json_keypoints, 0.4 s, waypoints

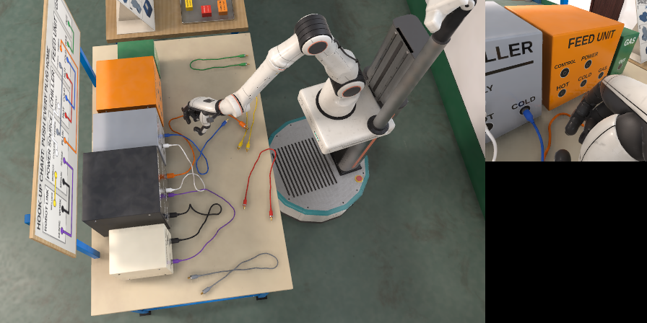R 663 -120 94, 42 17 -89, 39 -92 1, 12, tips 25 43 155, 25 91 156, 8 61 105, -14 57 94, -30 56 85. Base. Camera 763 695 1683, -15 -35 -93, -94 33 3
{"arm": {"points": [611.8, -140.6, 200.2, 656.7, -105.4, 93.4, 668.9, -134.7, 93.6], "thumb": [24.7, 43.1, 154.7], "index": [24.6, 90.9, 156.5], "middle": [8.5, 61.5, 105.1], "ring": [-13.8, 57.1, 93.8], "little": [-30.3, 55.7, 84.9]}, "base": [0.0, 0.0, 0.000]}

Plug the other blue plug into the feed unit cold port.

{"arm": {"points": [589.7, -156.3, 202.5, 613.2, -102.6, 96.5, 637.7, -123.1, 96.4], "thumb": [24.8, 43.2, 154.7], "index": [24.4, 91.3, 155.8], "middle": [8.3, 61.7, 105.4], "ring": [-13.7, 57.2, 93.7], "little": [-29.5, 55.7, 84.1]}, "base": [0.1, 0.0, 0.000]}
